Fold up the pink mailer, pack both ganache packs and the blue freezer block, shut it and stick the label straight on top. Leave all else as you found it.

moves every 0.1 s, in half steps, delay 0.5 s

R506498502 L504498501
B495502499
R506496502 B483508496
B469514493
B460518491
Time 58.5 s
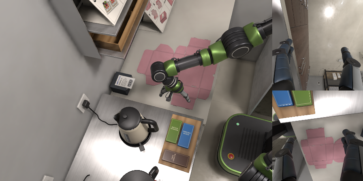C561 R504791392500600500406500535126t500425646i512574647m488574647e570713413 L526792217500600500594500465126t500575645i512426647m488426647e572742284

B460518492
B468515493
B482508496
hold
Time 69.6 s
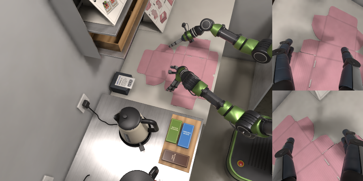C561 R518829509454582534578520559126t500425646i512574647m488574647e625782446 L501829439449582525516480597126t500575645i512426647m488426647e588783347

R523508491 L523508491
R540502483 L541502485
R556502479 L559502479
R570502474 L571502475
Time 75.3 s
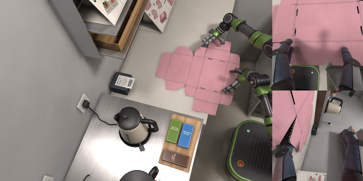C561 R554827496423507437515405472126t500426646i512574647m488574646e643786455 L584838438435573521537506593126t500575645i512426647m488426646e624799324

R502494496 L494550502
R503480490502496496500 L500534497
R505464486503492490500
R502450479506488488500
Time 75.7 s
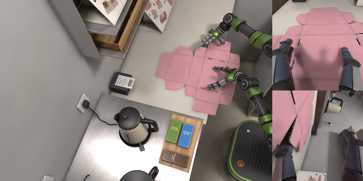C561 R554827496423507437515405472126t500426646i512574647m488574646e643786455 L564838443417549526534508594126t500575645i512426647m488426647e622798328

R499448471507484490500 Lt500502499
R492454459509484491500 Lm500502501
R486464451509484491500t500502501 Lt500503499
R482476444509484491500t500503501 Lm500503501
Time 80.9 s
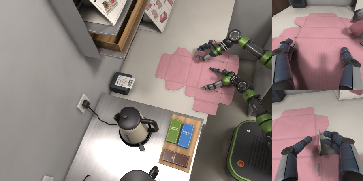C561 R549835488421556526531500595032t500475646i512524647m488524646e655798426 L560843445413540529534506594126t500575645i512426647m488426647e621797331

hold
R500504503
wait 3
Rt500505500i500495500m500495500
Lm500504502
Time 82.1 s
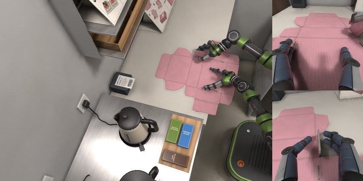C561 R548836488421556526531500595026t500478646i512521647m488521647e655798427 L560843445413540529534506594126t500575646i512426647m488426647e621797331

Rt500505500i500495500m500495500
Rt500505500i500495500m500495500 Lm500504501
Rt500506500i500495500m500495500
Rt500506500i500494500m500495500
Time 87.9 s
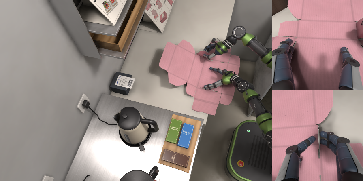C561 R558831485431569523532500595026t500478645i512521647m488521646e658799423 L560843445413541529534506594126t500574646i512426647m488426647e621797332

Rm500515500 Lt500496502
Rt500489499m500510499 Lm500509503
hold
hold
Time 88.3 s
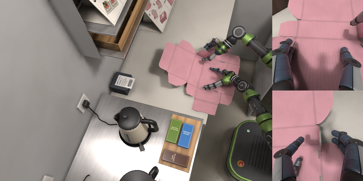C561 R558831485431569523532500595093t500445646i512554647m488556648e658799423 L560843445413541529534506594126t500574646i512426647m488427647e621797332

Lt500497501
R508488504501498502500
R532448516504498502500
R559418534518494507500 Lm500508502
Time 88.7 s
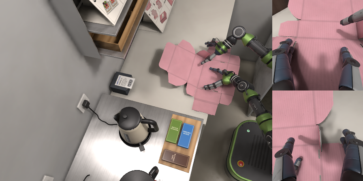C561 R558831485431569523532500595126t500425645i512574647m488573647e658799423 L560843445413541529534506594126t500574646i512426647m488427647e621797332

R584418558545486517500
R600444573568478525500 L500526490494500495500
R605472577575476525500 L497524490490500483500m500508503
R605490572571478520500 L495524489485500469500t500498501
R611508550569476517500 L490522490481500457500
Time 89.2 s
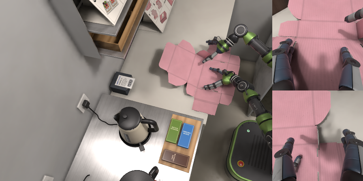C561 R563824487430567524530497595126t500425645i512574647m488573647e659799423 L560843445413541529534506594126t500574646i512426647m488427647e621797332

R626520524569474514500 L490522493479500448500m500506503
R637532491570472511500 L488524494479502444500
R638536466569472506500 L489524495479502444500t500496502
R633542445568470505500 L489526495479502444500t500496502m500504502
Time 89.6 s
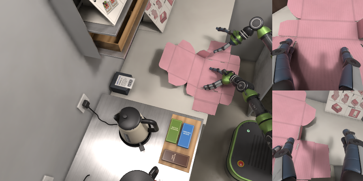C561 R579816499419546536521466592126t500425645i512574647m488573647e664800419 L560843445415545528534506594126t500575645i512426647m488427647e621797332

R624546432565468504500 L489526495479502444500m500504501
R592554413562456507500 L488528494480502445500t500495501m500503501
R552562395559442509500 L489528495481502450500
R509564387555424512500 L491528494483502453500m500502501
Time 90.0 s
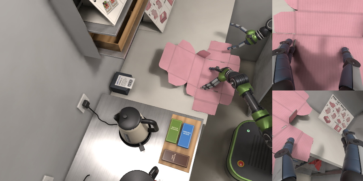C561 R602819502410523536512432572126t500425645i512574647m488574647e668800412 L559843445432570522535505593126t500576645i512426647m488428648e618796335

R479560387555412514500 L491528494484502455500t500495502
R458548402553402518500 L492528493485502459500m500502501
R448538415549398519500 L491528491487502465500
R437522430537416517500 L496526491492502476500t500495503m500502501
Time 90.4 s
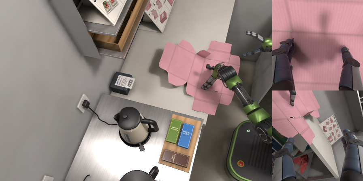C561 R622826489402507521502409542126t500425645i512574647m488574647e667799400 L557843446459590513537503593126t500576645i512426647m488428647e611792343

R429512440523446511500 L497526490
R429502450511474505500 Lm500501501
R438498459
R460478469
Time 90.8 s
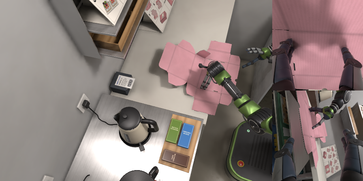C561 R618836469405499468498400508126t500425645i512574647m488574647e668800402 L556843446483598505538502593126t500575645i512426647m488427647e603786352

R487454482502502499500
R500434490504504495500 Lm500499500
R498428494505506494500
R485432496507506492500
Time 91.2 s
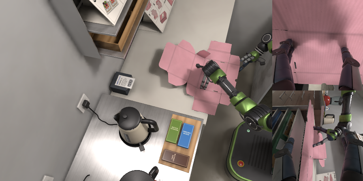C561 R605838457421500438505400495126t500425645i512574647m488574647e669800409 L556843446491600502538501593126t500575646i512426647m488428647e599783355

R476438500507504492500 Lt500495502
R467446502507504492500t500503502 Lm500499499
R462452503508504494500
R458460503513504498500t500506503
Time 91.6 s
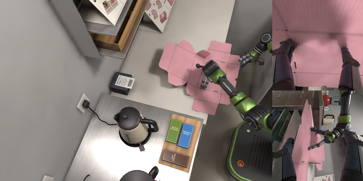C561 R604829454420503440502400493126t500424645i512574647m488574647e670800404 L556843447491600502538501593126t500575646i512426647m488427647e599783355

R454468501518502504500 Lt500495501
R452478503520500507500t500510504 Lm500499500
R451488501521496509500t500510505 Lm500498500
R451500504523492508500t500510504
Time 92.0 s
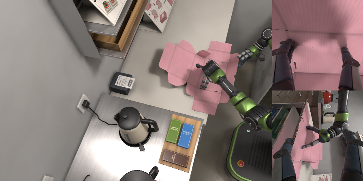C561 R600820455419509442497401489126t500420643i512574647m488574647e671800403 L556843446491600503538501592126t500575646i512426647m488427647e599783355

R451508504524488510500t500509504
R452518503524486510500
R457528502523484511500t500504501 Lt500496502
R468526501516488508500t500501500
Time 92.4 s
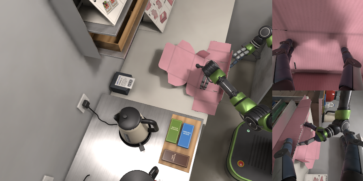C561 R592815455418514444498402479126t500422644i512574647m488574647e671800404 L556844446491600503538501593126t500575645i512426647m488426646e599783355

R481518501t500498499
R492508499t500495498
Rt500492497 Lt500496502
Rt500490496
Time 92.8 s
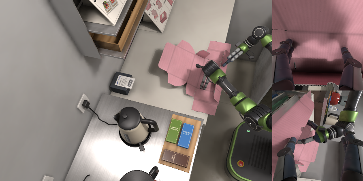C561 R584817456422519440504406466126t500431648i512574647m488574647e670800408 L556844447491600503538501593126t500574645i512426647m488426647e599783355

Rt500488496
Rt500487495
Rt500486494
Rt500485493 Lt500497502
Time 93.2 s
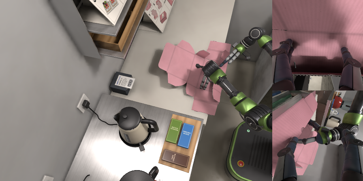C561 R582819456424520438507408461123t500434649i512574647m488574647e669800410 L556843447490599503538501593126t500575645i512426647m488426647e599783355

Rt500484493 Lm500498499
Rt500483493
Rt500482492 Lm500497499
Rt500481491
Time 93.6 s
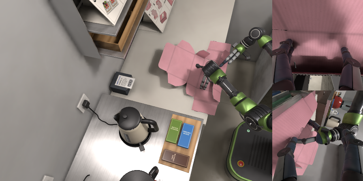C561 R582819456424520438507408461125t500432648i512574647m488574647e669800410 L556843446490599503538501593126t500575646i512426647m488427647e599783355

Rt500481491 Lt500496501
R495510504t500480490 Lm500496499
R495514506503500500500t500479490
R493514508t500479489
Rt500478488 Lm500496499
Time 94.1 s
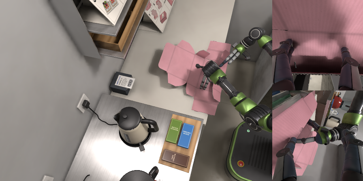C561 R582818456424520438508408461126t500430648i512574647m488574647e669800410 L556843446490599503538501593126t500575646i512426647m488427647e599783355

Rt500476487
Rt500475487
Rt500474486 Lm500495498
Rt500474485
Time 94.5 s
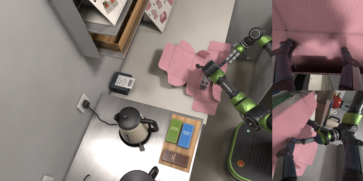C561 R581819456424519438508408461126t500430648i512574647m488574647e669800410 L556843446490599503538501593126t500575646i512426647m488427647e599783355

hold
Rt500473484
hold
Lt500497501m500494497
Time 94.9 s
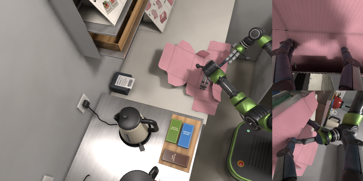C561 R581819456424520438508408461126t500429648i512574647m488574647e669800410 L556843446490599503538501593126t500575646i512426647m488427647e599783355

Rt500476485
Rt500476485
hold
hold
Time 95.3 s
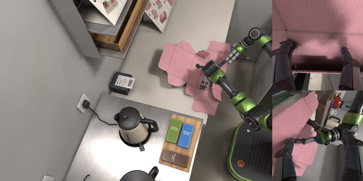C561 R581819456424519438508408461126t500426646i512574647m488574647e669800411 L556843446490599503538501593126t500575645i512426647m488427647e599783355

Rt500476486
hold
Lm500493498
Rt500476486
hold
Lm500493497
R500508507499502498500 Lt500497502
R506502505496504498500
R518496504491508494500
R530490500485512493500
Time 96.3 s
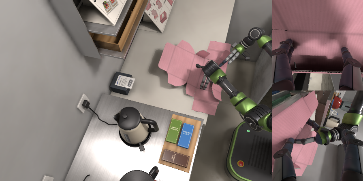C561 R581819456424519438509408461126t500425645i512574647m488574647e669800411 L556843446490599503538501593126t500575645i512426647m488427647e599783355

R538488497480514493500t500487491 Lm500493497
R542490494478514494500t500495497 Lt500498501m500493497
R547496493475512493500t500503502
R548504495475508493500t500508506
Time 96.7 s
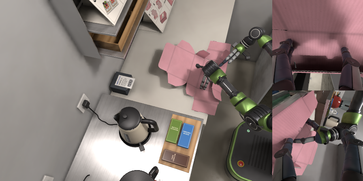C561 R582817456423519439507407463126t500416641i512574647m488574647e669800410 L556843446490599503538501593126t500575646i512426647m488426647e599783355

R536508496482504496500t500514509 Lt500499500
Rt500516509
Rt500513507
Rt500508504
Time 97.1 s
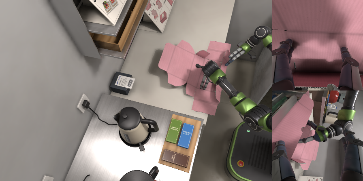C561 R590815456419515444500403475126t500405634i512574647m488574647e671800405 L556843447491600503538500593126t500574646i512426647m488426647e599784355

hold
Lt500499500
Rt500501500
hold
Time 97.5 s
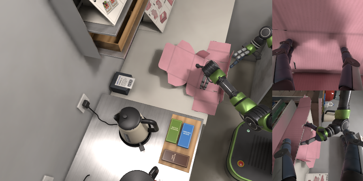C561 R594816456418512444498402482126t500419643i512574647m488574647e671800404 L556843447491600503538501593126t500575646i512426647m488426647e599784355

R500498497
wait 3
R528510532508500494500 Lt500500501
R556520566516502488500
R568532596527504483500
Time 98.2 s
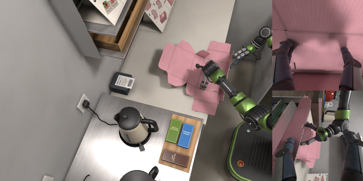C561 R594816456418512444498402482126t500425646i512574647m488574647e671800404 L556844447491600503537501593126t500575645i512426647m488426647e599783355

R557540602532504479500
R535542581530504480500
R511536549525502484500
R489524508
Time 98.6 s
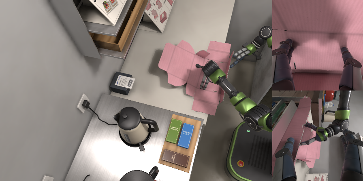C561 R597817458418515445496402480126t500425646i512574647m488574647e670800406 L556843447491600503538501593126t500575645i512426647m488426647e599783355

R473510483
R460500492
R453492514502500499500
R447488529502492499500 Lt500500499
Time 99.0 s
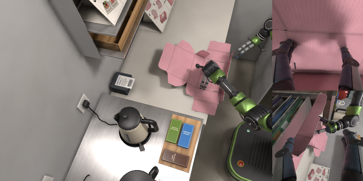C561 R606823474419531450486407466126t500425646i512574647m488574647e668800412 L556843447491600503538501593126t500575646i512426647m488426647e599784355

R444488526500484500500
R439488512500476500500
R440488499500474500500
R441488484500474500500 Lm500493497
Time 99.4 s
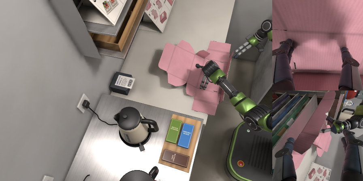C561 R602826475420537452482410460126t500425646i512574647m488574647e668800413 L556843446491600503538501593126t500575646i512426647m488426647e599783355

R446490470500474500500
R454492457501474502500
R462494448501474502500 Lt500500501
R476498440500474500500
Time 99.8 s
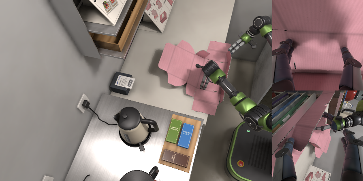C561 R592825478426538444486410458126t500425645i512574647m488574647e663799424 L556844447491600503538501593126t500575645i512426647m488426646e599783355

R488500437500472500500
R502504434500470500500
R516506437498470501500
R529508442498470501500t500502501
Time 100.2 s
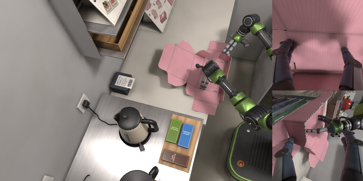C561 R584823474435538434492410456126t500424645i512574647m488574647e659798428 L556844447491600503537501593126t500575645i512426647m488426646e599783355

R537508448500470500500
R530506466500478500500
R512502486500492500500t500501500 Lm500492497
R483496520500514500500
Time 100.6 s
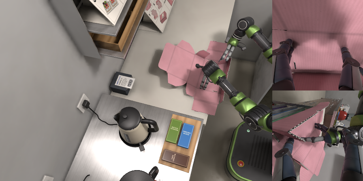C561 R581823462449538423501411455126t500424645i512574647m488574647e658798426 L556843447491600503538501593126t500575646i512426647m488426646e599784355

R459490552500532500500
R462490580499544498500
R483492592499546498500t500499500
R513496589500544500500
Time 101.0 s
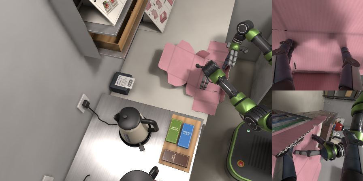C561 R587824454461538416508411456126t500425646i512574647m488574647e660799424 L556843446491600503538501593126t500575646i512426647m488426646e599784355

R533500575500538500500
R531502546500526500500 Lt500500499
hold
hold
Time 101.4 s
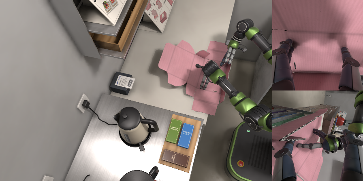C561 R582823462449537422502410456126t500426646i512574647m488574647e658798426 L556843447491600503538501593126t500575646i512426647m488426647e599783355

R499500498
hold
hold
R525486538500502503500 Lt500500501
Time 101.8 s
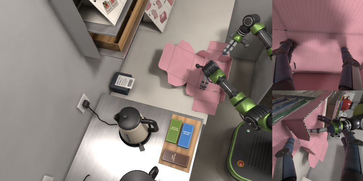C561 R585823476432537436491410457126t500425646i512574647m488574647e660798428 L556843447491600503538501593126t500575646i512426647m488426647e599784355

R554476574495504506500
R589476588487508512500
R609490571477512517500
R613516546474516522500
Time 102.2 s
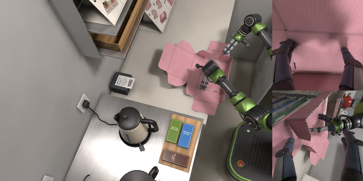C561 R586823477431537438490410457126t500425646i512574647m488574647e660798427 L556844447491600502538501593126t500575645i512426647m488426647e599783355

R598544525472516523500
R549578496472516523500
R498596474474516522500
R455574461482512516500
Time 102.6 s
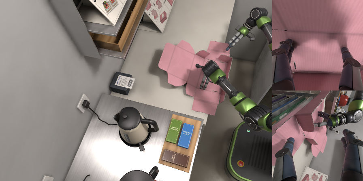C561 R599820490426528438494407464126t500425646i512574647m488574647e662797435 L556843447491600503538501593126t500575646i512426647m488426647e599784355

R434538464489508508500
R433508472
R442496478 Lm500492496
R464480492
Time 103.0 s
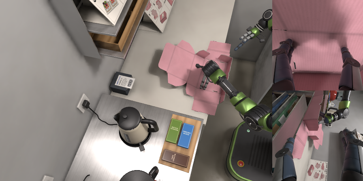C561 R610831491418506443506402481126t500425646i512574647m488574647e666797435 L556843447491600503538501593126t500575646i512426647m488426647e599784355

R484466499503500500500
R498454501507496502500
R502450493512490503500
R501446484516486505500
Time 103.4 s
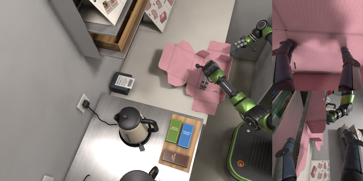C561 R600835487416500446509401486126t500425646i512574647m488574647e665798432 L556843447491600503538501593126t500575646i512426647m488426647e599783355

R500446476519484506500 Lm500492497
R497450465519484509500
R494454458518484507500
R487460452512490503500t500503501
